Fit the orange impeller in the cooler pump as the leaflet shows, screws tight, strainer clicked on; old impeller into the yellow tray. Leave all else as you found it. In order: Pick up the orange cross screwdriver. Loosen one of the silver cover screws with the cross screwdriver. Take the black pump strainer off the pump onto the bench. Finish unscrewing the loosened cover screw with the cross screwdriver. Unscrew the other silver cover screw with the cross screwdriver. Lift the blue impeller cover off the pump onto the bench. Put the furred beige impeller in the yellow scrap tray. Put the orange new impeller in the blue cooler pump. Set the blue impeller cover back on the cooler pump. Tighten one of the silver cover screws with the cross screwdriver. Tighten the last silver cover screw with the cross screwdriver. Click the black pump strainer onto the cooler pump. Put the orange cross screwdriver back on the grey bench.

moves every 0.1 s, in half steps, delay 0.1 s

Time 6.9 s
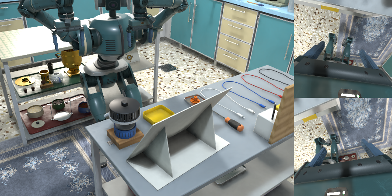C531 R413629571500600500413500450110e356594617 L494636610500600500413500451110e546595662

hold
R500496500 L500496500
R500486500e500486500 L500486500e500486500
R500472500e500470500 L500472500e500470500
R500458500e500458500 L500458500e500458500
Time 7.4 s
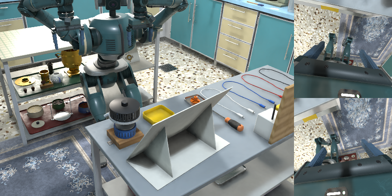C531 R413626571500600500413500450110e356593617 L494634610500600500413500451110e546595662

R500450500e503454500 L500450500e497456500
R500448500e503454500 L500448500e497456500
R500452500e501456501 L500452500e499456501
R500460500e500458500 L500458500e500458500
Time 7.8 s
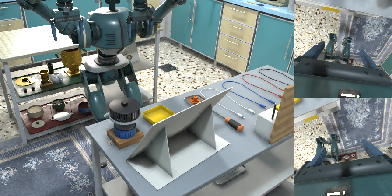C531 R412616571500600500413500451110e356584617 L494623610500600500413500451110e546585662

R500462500e499460499 L500462500e500460500
R500460500e499460499 L500462500e500460500
R500460500e500458500 L500460500e500458500
R500458500e500458500 L500458500e500458500
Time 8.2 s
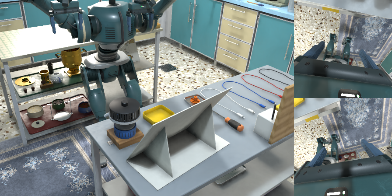C531 R412607571500600500413500451110e356575617 L494615610500600500413500451110e545577662

R500458500e500458500 L500458500e500458500
R500458500e500458500 L500458500e500458500
R500460500e500458500 L500460500e500458500
R500466500e497462500 L500466500e503460500
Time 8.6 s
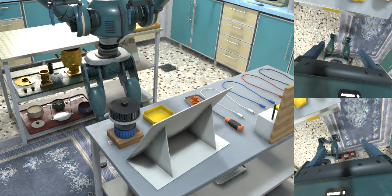C531 R412599571500600500413500451110e357566617 L494606610500600500413500451110e545568662

R500478500e496470499 L500478500e504470499
hold
hold
hold
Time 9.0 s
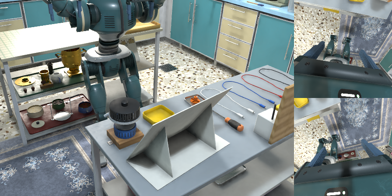C531 R412595571500600500413500451110e356560617 L494602610500600500413500451110e546562662

hold
hold
hold
R500500500500502497500
R497500500500504494500
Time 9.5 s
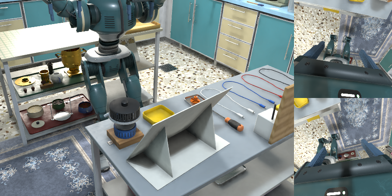C531 R413595571500600500413500451110e356560617 L494602610500600500413500451110e546562662

R494500500500508492500
R493500499501512487500
R492500497503518483500e477516511
R490500496503520477500e472522514
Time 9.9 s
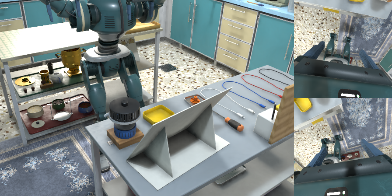C531 R411595571508600500410507457110e353563617 L494602610500600500413500451110e546562662

R490500496503524475500e467530513
R493502496504526470500e465540510
R496502496509528466500e463546508
R499500496511528463500
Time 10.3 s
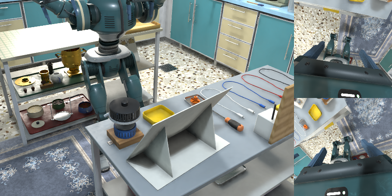C531 R410595570528596500407527474110e346569620 L494602610500600500413500451110e546562662

R503500494514528460500e463558503
R510500493519528456500
R517496492521526453500e472568494
R524492493524524453500e479570487
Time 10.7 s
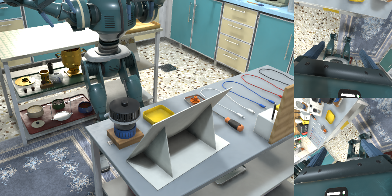C531 R411595569556583502417556498110e339582620 L494602610500600500413500451110e546562662

R534488494530520453500e486572477
R542482497534516455500e493572470
R550478499537512458500e503572460
R555474502537506461500e512566455
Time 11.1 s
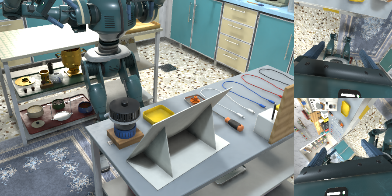C531 R420591568583555509444579526110e336601614 L494602610500600500413500451110e546562662

R559476503537500466500e520556449
R559484506530494476500e527548448
R558498507521490487500e533536448 Le499498499
R555518504508486500500e536522451 Le501500501
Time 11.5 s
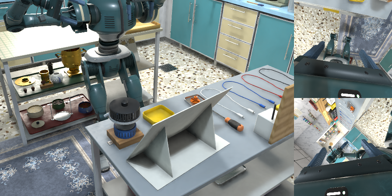C531 R432588569591536522458580543110e341611603 L494602610500600500413500451110e546562662

R548540503493482513500e536510451
R538562499482480524500e538500456 Le500500500
R527576493473478532500e536490462 Le501502501
R516578487467478538500e534484466
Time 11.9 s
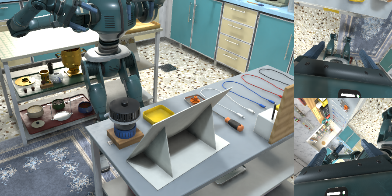C531 R441598569582549530444577531110e347612596 L494602610500600500413500451110e546561662

R503576483464478541500e533478470 Le500494500
R494572480466478542500e531476475
R486562477467478541500e527474479
R480550474470480541500e527468482 L500498500
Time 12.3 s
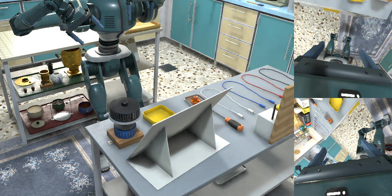C531 R441614565558577526420560502110e354608589 L494602610500600500413500451110e546561662

R476540473473482541500e523468486
R470530473474484539500e524466487
R470520473477486537500e520466492
R469514474479488532500e518470493
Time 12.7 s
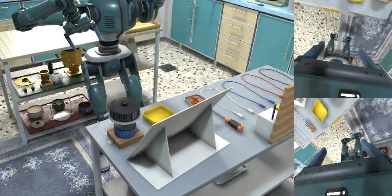C531 R435621560530594515407533481110e359602586 L494602610500600500413500451110e546561662

R470508476481490530500e511476497
R472504480484492527500e510476499
R476500484489494523500e510478499
R479498487490496518500e508482500
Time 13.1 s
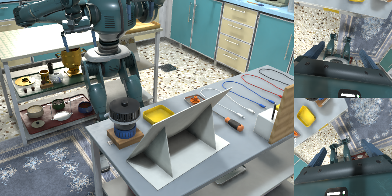C531 R429623555509599505405510472110e362596585 L494602610500600500413500451110e546561662

R483498489493498513500e506488500
R490498493496498510500e503494500
Re504494499
hold
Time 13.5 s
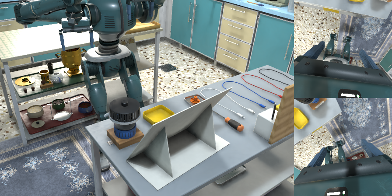C531 R426622553500600500405500470110e363593585 L494602610500600500413500451110e546561662

R500500500
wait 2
B503499499
B510495497
B521488495
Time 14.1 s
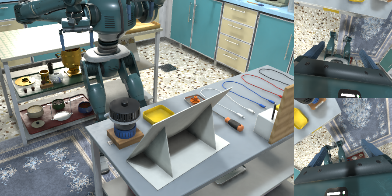C531 R426622553500600500405500470110e363593585 L494602610500600500413500451110e546561662

B532482492
B542477489
B549473486
B554469485
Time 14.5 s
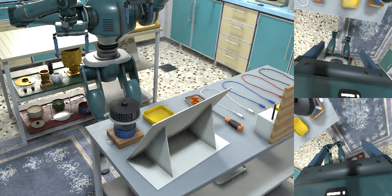C531 R423622537500600500404500473110e361593573 L492602592500600500411500454110e546561646

B557468485
B558468485
B556469485
B552471486
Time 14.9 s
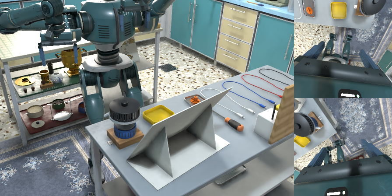C531 R416622510500600500403500477110e356593550 L488602562500600500409500458110e544561614

R499500501 B545474488
B537479490
B527485492
B516491495
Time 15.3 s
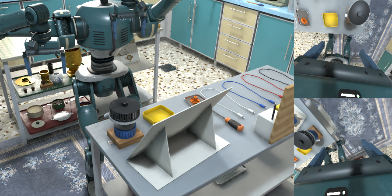C531 R409623489500600501402500480110e350593528 L483602538500600500408500461110e540561585

hold
hold
hold
hold
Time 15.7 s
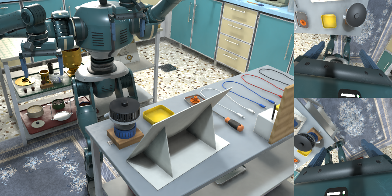C531 R409622488500600500402500481110e349593527 L482602538500600500408500461110e540561583

hold
hold
hold
L521514499500500500460
